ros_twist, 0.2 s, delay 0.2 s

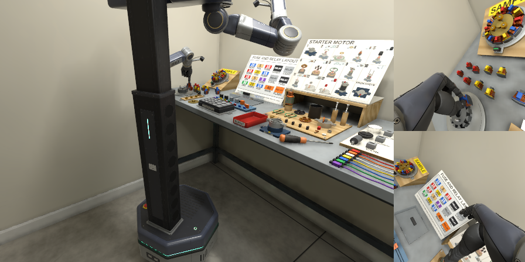R 463 -372 1237, 0 0 -100, 100 0 0, 96, tips 15 -12 123, 21 106 124, 4 106 125, -13 107 122, -28 104 102. L 514 204 954, 5 4 -100, -81 -58 -6, 0, tips 15 -38 125, 16 -56 126, 6 -45 62, -10 -43 56, -22 -42 51. Base. Camera -862 -655 1267, 79 46 -40, 50 -87 -1

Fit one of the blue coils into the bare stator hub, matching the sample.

right_twist: {linear: {x: 0.000, y: 0.000, z: 0.000}, angular: {x: 0.00, y: 0.00, z: 0.00}}
right_gripper: {position: 0.096}
right_thumb: {thumb_x: 0.000, thumb_y: 0.000, thumb_z: 0.000}
right_index: {index_x: 0.000, index_y: 0.000, index_z: 0.000}
right_middle: {middle_x: 0.000, middle_y: 0.000, middle_z: 0.000}
right_ring: {ring_x: 0.000, ring_y: 0.000, ring_z: 0.000}
right_little: {little_x: 0.000, little_y: 0.000, little_z: 0.000}
left_twist: {linear: {x: 0.000, y: 0.000, z: 0.000}, angular: {x: 0.00, y: 0.00, z: 0.00}}
left_gripper: {position: 0.000}
left_thumb: {thumb_x: 0.000, thumb_y: 0.000, thumb_z: 0.000}
left_index: {index_x: 0.000, index_y: 0.000, index_z: 0.000}
left_middle: {middle_x: 0.000, middle_y: 0.000, middle_z: 0.000}
left_ring: {ring_x: 0.000, ring_y: 0.000, ring_z: 0.000}
left_little: {little_x: 0.000, little_y: 0.000, little_z: 0.000}
cmd_vel: {linear: {x: 0.000, y: 0.000}, angular: {z: 0.00}}
